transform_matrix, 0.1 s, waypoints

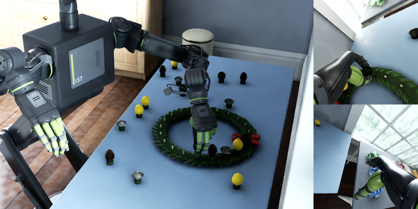R 382 -412 1075, 0 0 -100, 100 0 0, 96, tips 15 -12 123, 21 106 124, 4 106 125, -13 107 122, -28 104 102. L 519 90 856, 0 0 -100, -81 58 0, 28, tips 15 -26 124, 23 -68 126, 5 -69 125, -10 -43 56, -22 -42 51. Base. Camera 1235 -1046 1775, -54 68 -50, 78 63 2
right matrix: 0.000 1.000 -0.003 0.382 1.000 0.000 0.000 -0.412 0.000 -0.003 -1.000 1.075; gripper: 0.096; thumb: 0.015 -0.012 0.123; index: 0.021 0.106 0.124; middle: 0.004 0.106 0.125; ring: -0.013 0.107 0.122; little: -0.028 0.104 0.102
left matrix: -0.580 -0.815 0.001 0.519 -0.815 0.580 -0.004 0.090 0.003 -0.003 -1.000 0.856; gripper: 0.028; thumb: 0.015 -0.026 0.124; index: 0.023 -0.068 0.126; middle: 0.005 -0.069 0.125; ring: -0.010 -0.043 0.056; little: -0.022 -0.042 0.051
base: 0.000 0.000 0.000

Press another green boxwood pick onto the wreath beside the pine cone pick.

right matrix: 0.000 1.000 -0.002 0.382 1.000 0.000 -0.001 -0.412 -0.001 -0.002 -1.000 1.075
left matrix: -0.579 -0.816 0.001 0.519 -0.816 0.579 -0.004 0.090 0.003 -0.003 -1.000 0.852; gripper: 0.013; thumb: 0.017 -0.054 0.115; index: 0.022 -0.054 0.121; middle: 0.005 -0.056 0.120; ring: -0.010 -0.044 0.055; little: -0.021 -0.041 0.052
base: -0.001 0.000 0.000
